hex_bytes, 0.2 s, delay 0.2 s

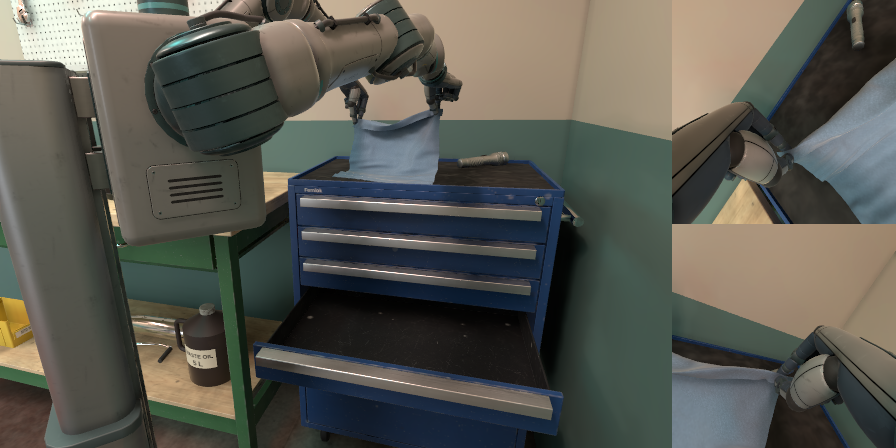R 266 36 1091, 10 88 47, 63 -42 65, 0, tips 15 46 119, 17 59 122, 7 33 70, -8 29 64, -17 31 57. L 61 66 1253, -8 99 -12, -62 -14 -77, 0, tips 14 -45 120, 18 -58 121, 7 -33 70, -8 -29 64, -17 -31 56. Camera 606, -1 30 95, 100 2 0

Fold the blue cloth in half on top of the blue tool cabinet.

8078147DC800800800FFF8008008008008008008008008008008008008008008008008007FA800800800FFF800800800800800800800800800800800800800800800
